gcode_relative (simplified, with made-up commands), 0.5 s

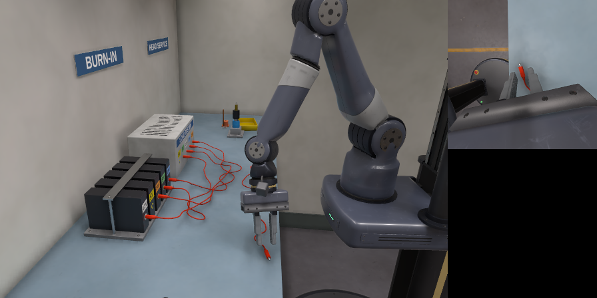R 359 176 46, -6 36 -93, 98 18 0, 25. Camera 446 864 557, 3 -93 -37, -100 -3 1

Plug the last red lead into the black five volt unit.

G91 G1 X-1.5 Y-2.0 Z-26.3 A0.0 B0.1 C1.1 S24.5
